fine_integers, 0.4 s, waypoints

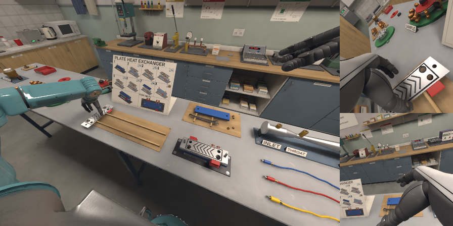R 455 -98 419, 14 78 -61, 97 -24 -9, 96, tips 15 -12 123, 21 106 124, 4 106 125. L 430 608 48, 0 1 -100, -2 -100 -1, 70, tips 15 -4 124, 21 -89 126, 4 -89 125. Base. Head 22 44. Camera 147 31 498, 67 27 -69, 38 -93 0
45548,-9825,41949,-19049,-14260,-8543,9600,1502,-1200,12308,2122,10563,12425,404,10632,12533,43034,60785,4812,-31272,386,59,7028,1482,-400,12433,2077,-8946,12550,402,-8910,12517,0,0,0,3853,7677

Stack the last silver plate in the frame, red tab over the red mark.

45549,-9822,41951,-19049,-14260,-8544,9600,1500,-1198,12309,2123,10560,12426,403,10630,12534,43100,60636,2612,-31274,526,50,7033,1490,-338,12433,2073,-8966,12549,406,-8929,12519,-3,-10,0,3857,7677
